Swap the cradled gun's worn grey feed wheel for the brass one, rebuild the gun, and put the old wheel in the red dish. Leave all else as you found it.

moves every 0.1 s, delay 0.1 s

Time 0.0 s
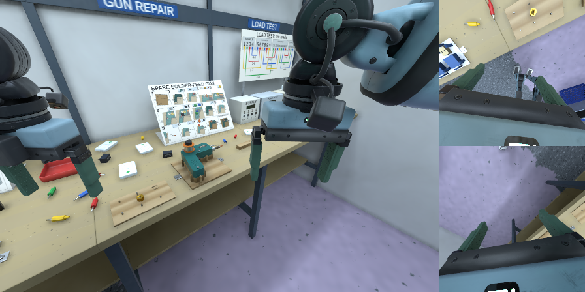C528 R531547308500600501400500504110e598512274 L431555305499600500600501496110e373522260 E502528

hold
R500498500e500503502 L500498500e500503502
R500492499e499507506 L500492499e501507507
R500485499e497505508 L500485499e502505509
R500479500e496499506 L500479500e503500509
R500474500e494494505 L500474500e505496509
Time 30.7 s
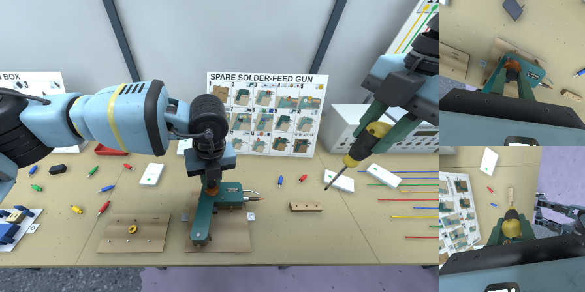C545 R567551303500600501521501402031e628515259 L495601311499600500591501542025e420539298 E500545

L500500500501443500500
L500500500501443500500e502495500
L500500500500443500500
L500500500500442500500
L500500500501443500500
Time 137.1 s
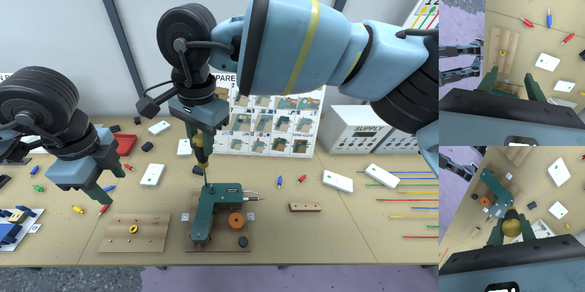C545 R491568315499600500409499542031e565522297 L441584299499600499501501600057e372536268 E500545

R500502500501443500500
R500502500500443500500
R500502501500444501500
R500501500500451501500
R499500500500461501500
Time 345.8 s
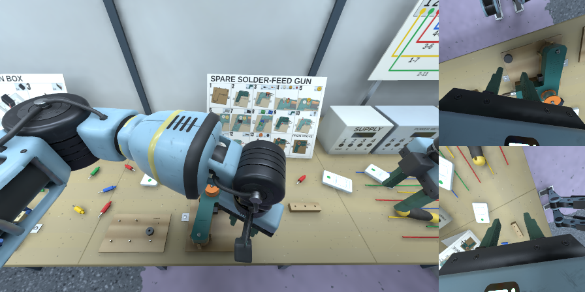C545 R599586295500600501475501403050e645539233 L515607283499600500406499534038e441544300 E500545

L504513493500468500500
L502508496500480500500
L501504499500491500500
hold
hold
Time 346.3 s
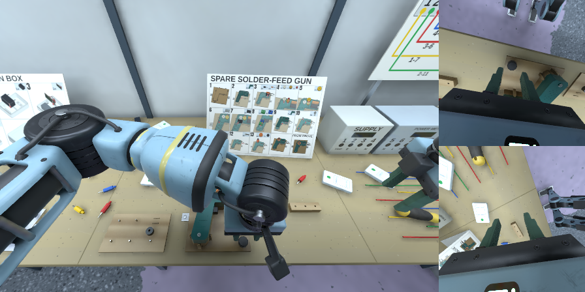C545 R599586295500600501475501403050e645539233 L516611281499600500400499500038e443547300 E500545

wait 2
L500504500500502500500
L500509500500505500500
L500516499500508500500
L499521499500510500500
L499521500500508500500
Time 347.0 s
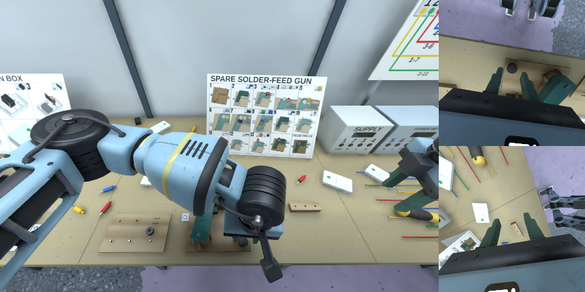C545 R599586295500600501475501403050e645539233 L516617280499600499401499512038e443551300 E500545

L500518501500504500500
L500512500500502499500
L500507500
hold
hold
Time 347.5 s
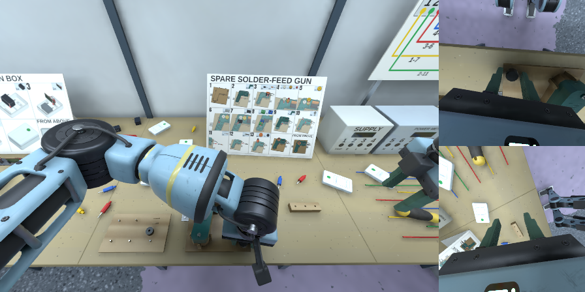C545 R599586295500600501475501403050e645539233 L516623281500600500401500516038e443554299 E500545

L500500500500500500494
hold
L500500500500500500494
hold
L500500500500500500494
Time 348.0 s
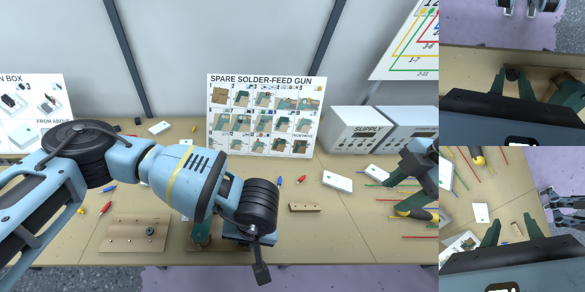C545 R599586295500600501475501403050e645539233 L516623281500600500401500516027e443554299 E500545

hold
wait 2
L500496500500500500494
L500491500
L500483500
L500477500e500483502
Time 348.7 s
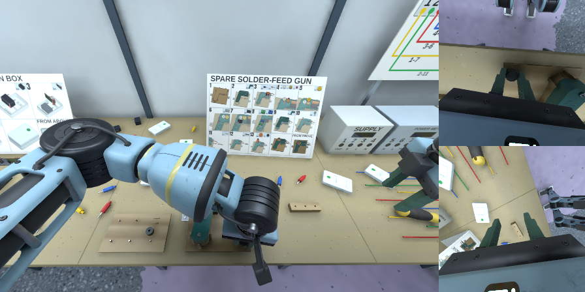C545 R599586295500600501475501403050e645539233 L516621281500600500401500516025e442552300 E500545

L500474500
L500473500500498501500
L498471504500491501500
L494471510500483500500
L486474521500471500500
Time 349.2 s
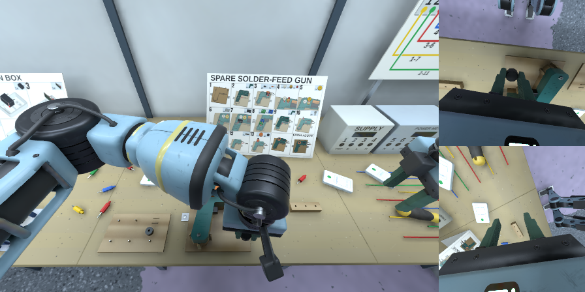C545 R599586295500600501475501403050e645539233 L515605282499600500400499506025e440542300 E500545

L479480530500460500500
L473488538500455500500
L470496543500454500500
L471499543501455500500
L474500537501460500500
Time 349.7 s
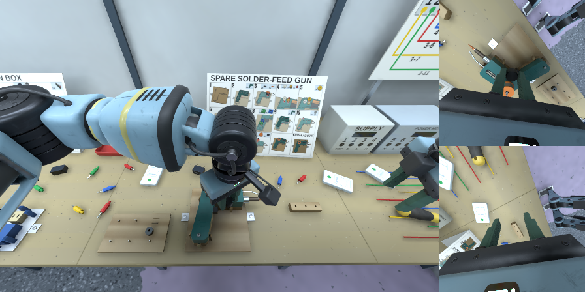C545 R599586295500600501475501403050e645539233 L502598301500600499425499434025e424539299 E500545

L482500526501472500500
L489500515500483501500
L496500507
L499500502500498500500
L500500500
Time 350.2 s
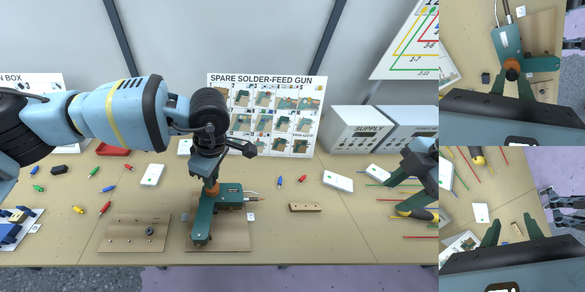C545 R599586295500600501475501403050e645539233 L495598311499600499455499411025e420539298 E500545

hold
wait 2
L500501500
L500503501
L500504501
L500505500
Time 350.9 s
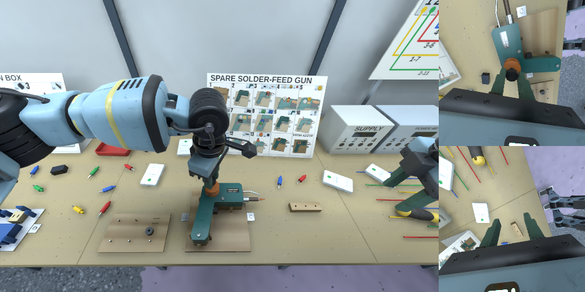C545 R599586295500600501475501403050e645539233 L495598312499600499456499410025e420540298 E500545

L500506500
L500506500
L500506500
L500505500
L500503501
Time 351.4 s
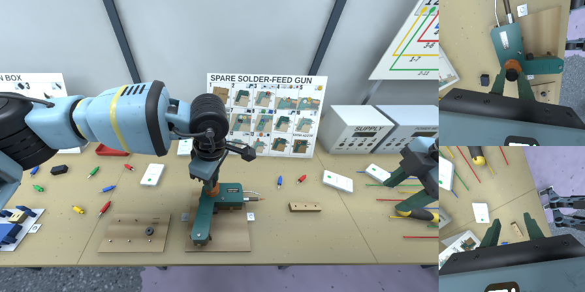C545 R599586295500600501475501403050e645539233 L495601311499600499455499410025e420541298 E500545

hold
hold
L500500501501508500500e501497500
L500500501500519500500
L500500501500533500500
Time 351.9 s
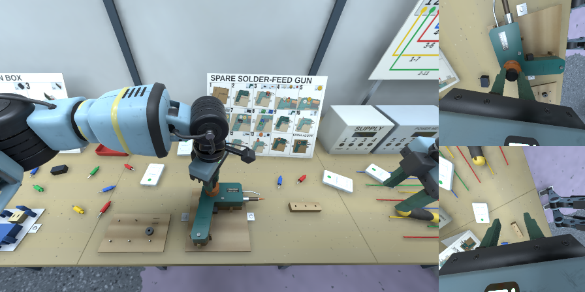C545 R599586295500600501475501403050e645539233 L495602312499600500448499415025e420541298 E500545

L500500501500546500500
L500500501500553500500
L500500501500555500500e500498500
L501500501500556500500
L501500501500556500500
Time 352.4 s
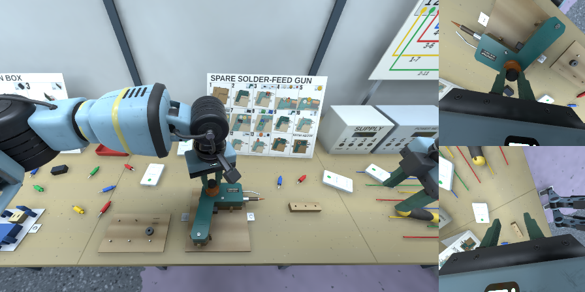C545 R599586295500600501475501403050e645539233 L495602312499600499401499490025e420541298 E500545

L501501501500557499500
L501501500500556499500e500499500
L501501500500556500500
L501500500500557500500
L501500500500556500500
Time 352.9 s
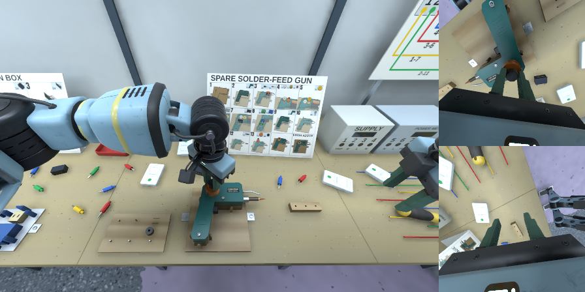C545 R599586295500600501475501403050e645539233 L495602312499600500444500583025e420542298 E500545

L501500500500556500500
L501500500499557500500e500499500
L501500500499557500500
L501500499499557500500
L501501499499556500500
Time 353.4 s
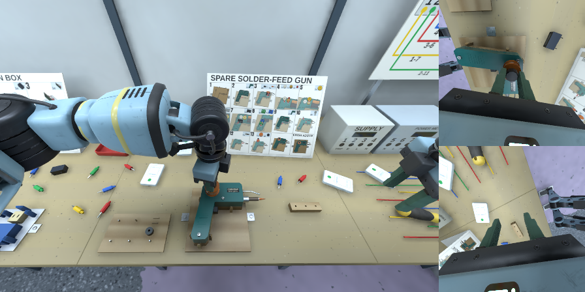C545 R599586295500600501475501403050e645539233 L495602312499600500546500589025e420542298 E500545

L501501499499556500500e500499500
L501500499499557500500
L500500499499557500500
L500500499499556500500
L500500499499556501500e501499500
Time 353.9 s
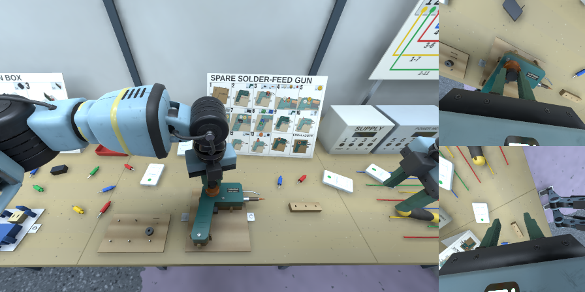C545 R599586295500600501475501403050e645539233 L495602312500600500600500501025e419542298 E500545

L500500499500556501500
L500500500500555500500
L499500500499551500500
L499500500500538501500
L500500500500524501500
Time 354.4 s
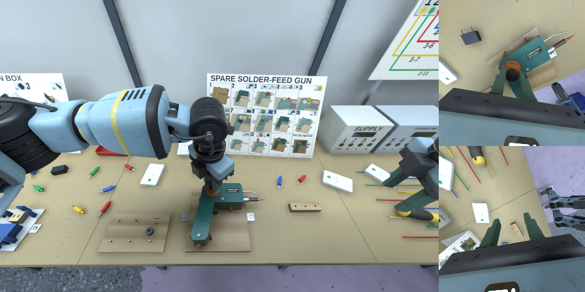C545 R599586295500600501475501403050e645539233 L495602312500600500555500417025e420543298 E500545

L500500500500512501500
hold
hold
L500500500500500500510
hold
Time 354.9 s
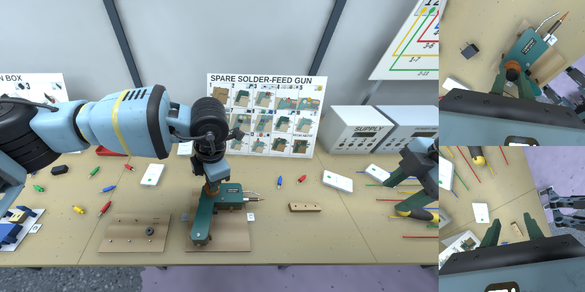C545 R599586295500600501475501403050e645539233 L495602312499600500541500409025e420543298 E500545

hold
hold
L500500500500498500500
L500500500500491500500e500496500
L500500500500482500500
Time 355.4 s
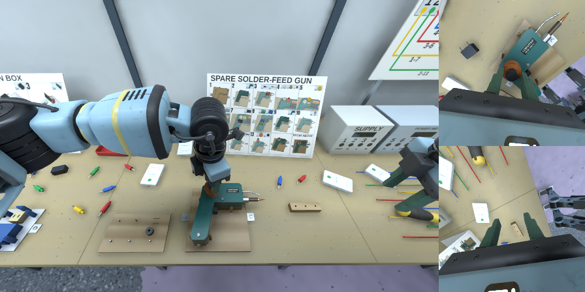C545 R599586295500600501475501403050e645539233 L495602311499600500547500412035e420542298 E500545

L500500500500467500500
L500500500500454500500
L500500500501447500500
L500500500501444500500
L501500500500443500500
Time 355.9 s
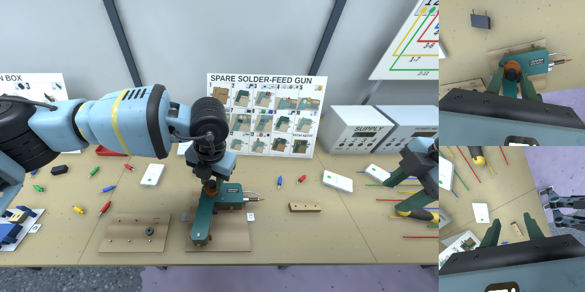C545 R599586295500600501475501403050e645539233 L495602311499600500597501477035e420543298 E500545

L501500500500443500500e500497500
L500500500500443500500
L500500500500443500500
L500500500501442500500
L500500500501443500500
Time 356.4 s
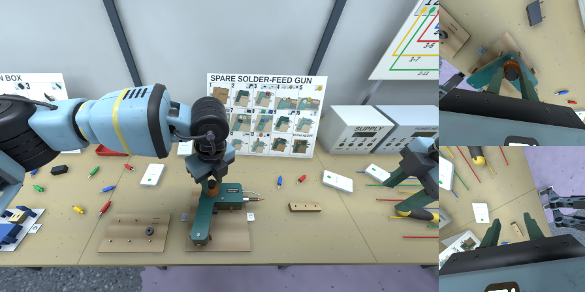C545 R599586295500600501475501403050e645539233 L495602311499600500565501576035e420542298 E500545

L500500500500444500500
L500500501500443500500e500497500
L500500501500442500500
L500499500501443500500
L500499500501443500500
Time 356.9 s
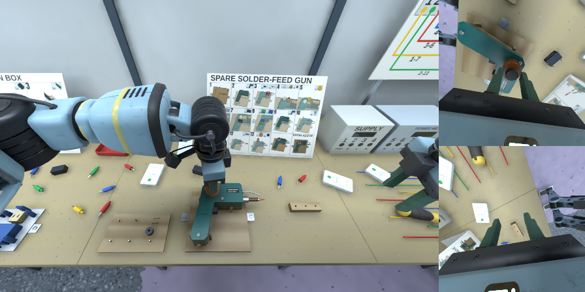C545 R599586295500600501475501403050e645539233 L495602312499600500463500593035e420542298 E500545

L500500501500443500500
L500500501500443500500
L500500500500443500500
L500500500501443500500e500496500
L499500500501444500500
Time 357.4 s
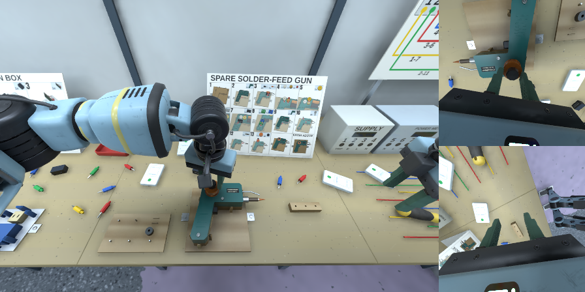C545 R599586295500600501475501403050e645539233 L495602312500600500401500510035e420541298 E500545

L499499500500445500500
L500500500500449500500
L500500500500461500500
L500500499500475500494
L500500500500488500500
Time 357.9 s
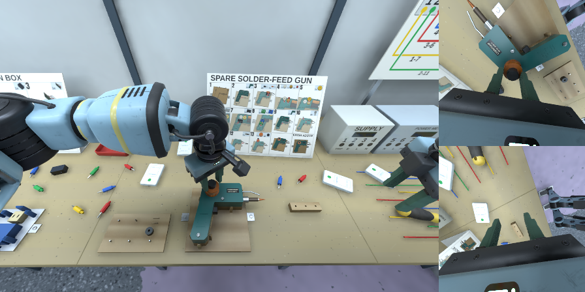C545 R599586295500600501475501403050e645539233 L495602312500600500424500435029e420541298 E500545

L500500500500496500494
hold
L500500500500501500494
hold
L500500500500502500500
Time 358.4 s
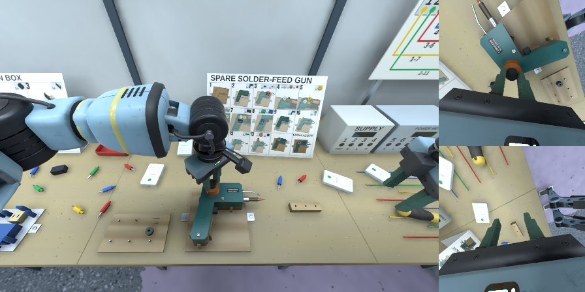C545 R599586295500600501475501403050e645539233 L495602312500600500426500432024e420541298 E500545

L500500500500508500500
L500500500500518500500
L500500500500533500500
L500500500499546500500e501498500
L501500500499553501500
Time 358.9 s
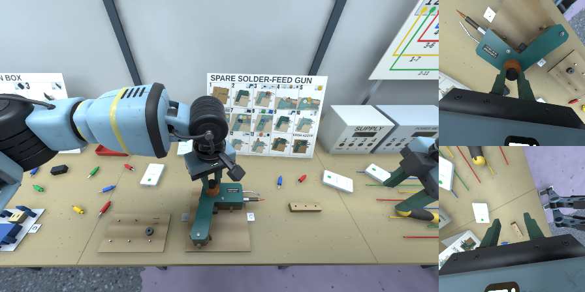C545 R599586295500600501475501403050e645539233 L495602312500600500403500475024e420541298 E500545

L501500500500556500500
L501500500500557500500
L500500500500557500500
L501500500500557500500e500498500
L501500500500557500500
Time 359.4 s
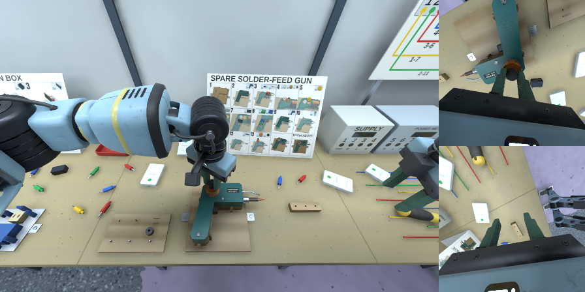C545 R599586295500600501475501403050e645539233 L495602312500600500432500573024e420542298 E500545

L501500500500557500500
L500500500500557500500
L500500500500557500500
L501500500499557500500e501498500
L501500500500557500500
